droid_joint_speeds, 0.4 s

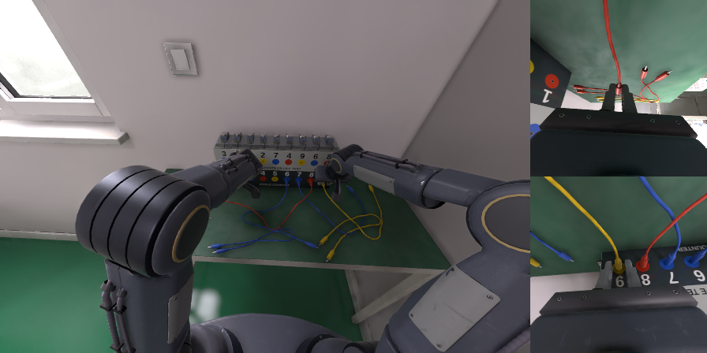R joints -8 22 3 95 -38 41 29, 575 -192 861, 52 0 -86, 0 100 0, 22. L joints -61 37 -51 97 -33 67 104, 470 212 863, 16 60 -79, -97 26 0, 11. Torso joints 313. Base. Camera 57 5 1334, 75 5 -66, 6 -100 0

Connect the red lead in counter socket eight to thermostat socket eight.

[0.05, -0.53, 0.05, 0.37, 0.12, 0.01, -0.22, 0.80, -0.40, 0.13, 0.21, -0.16, -0.22, 0.03, -0.16, 1.00, 0.000, 0.000, 0.000, 0.000]
